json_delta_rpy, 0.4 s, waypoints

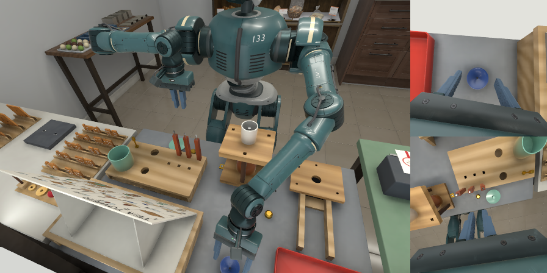R 313 -165 997, 0 0 -100, -1 -100 0, 17. L 682 109 774, 41 -8 -91, -19 -98 0, 74. Base. Camera 851 144 1418, -66 -28 -69, -32 94 -7

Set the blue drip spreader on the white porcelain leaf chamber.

{"right": {"position": {"x": 0.1, "y": 0.0, "z": 0.0}}, "left": {"position": {"x": -1.0, "y": -1.5, "z": -34.6}, "rotation": {"roll": 0.0, "pitch": -0.1, "yaw": 0.0}}, "base": {"forward": -0.1, "left": 0.0, "turn_left": 0.0}}
